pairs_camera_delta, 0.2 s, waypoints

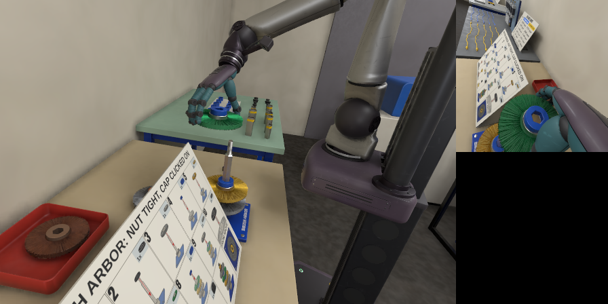R -19 -82 629, 7 97 22, -74 19 -65, 96, tips 15 -13 121, 21 119 115, 4 119 118, -12 115 117, -28 111 98. Base. Camera 478, 11 -90 -41

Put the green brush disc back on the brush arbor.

position x=+34 y=+19 z=-13 rotation rx=+0.3 ry=-2.4 rz=-1.1 thumb thumb_x=+0 thumb_y=+17 thumb_z=+4 index index_x=-1 index_y=-7 index_z=+3 middle middle_x=+0 middle_y=-6 middle_z=+2 ring ring_x=+1 ring_y=-3 ring_z=+1 little little_x=+0 little_y=+2 little_z=-1 | base forward=+0 left=+0 turn_left=+0.0
